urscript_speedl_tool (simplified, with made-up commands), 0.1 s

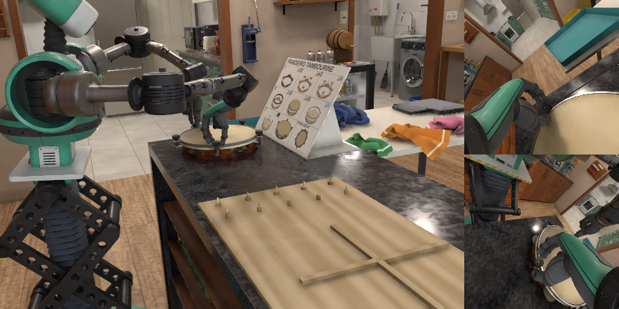R -71 375 1342, -2 100 4, -79 -4 61, 33, tips 15 23 124, 24 71 125, 6 70 126, -10 40 66, -21 39 60. L -156 375 1606, -1 100 3, 33 3 -94, 32, tips 15 -23 125, 24 -70 126, 6 -71 125, -10 -41 66, -21 -40 59. Base. Camera 444, -2 30 95, 100 6 0

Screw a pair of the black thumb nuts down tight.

right: speedl(in_tool([0.001, -0.001, 0.006, 0.00, 0.00, 0.08]), a=5)
right: rq_move(218)
right: set_thumb([0.000, 0.000, 0.000])
right: set_index([0.000, -0.021, 0.000])
right: set_middle([0.000, 0.000, 0.000])
right: set_ring([0.000, 0.000, 0.000])
right: set_little([0.000, 0.000, 0.000])
left: speedl(in_tool([-0.005, -0.002, -0.001, 0.00, 0.00, 0.08]), a=5)
left: rq_move(198)
left: set_thumb([0.000, 0.000, 0.000])
left: set_index([0.002, -0.013, -0.004])
left: set_middle([-0.001, -0.013, -0.005])
left: set_ring([0.000, 0.000, 0.000])
left: set_little([0.000, 0.000, 0.000])
set_base([0.000, 0.000, 0.00])
